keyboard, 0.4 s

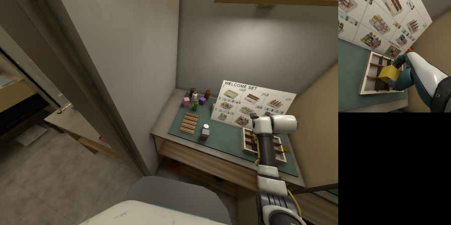R 539 572 332, 10 99 -11, 68 1 74, 39, tips 15 20 124, 24 74 125, 6 74 125, -10 43 56, -22 42 51. Base. Camera 717, 0 75 66, 100 0 0

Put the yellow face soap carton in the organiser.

> r1 s5 e6 x15
